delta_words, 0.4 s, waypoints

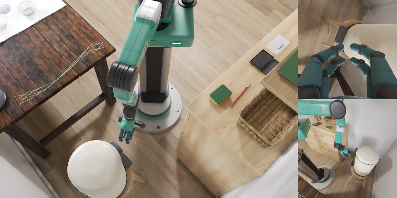R -122 1398 450, -16 87 -47, -28 -50 -82, 13, tips 18 -14 147, 18 14 146, -18 14 146, -18 -14 146. Camera 2080, 0 90 44, 100 0 0

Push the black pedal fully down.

R down 74 open 1t500499499i500500500m500500500r500500500
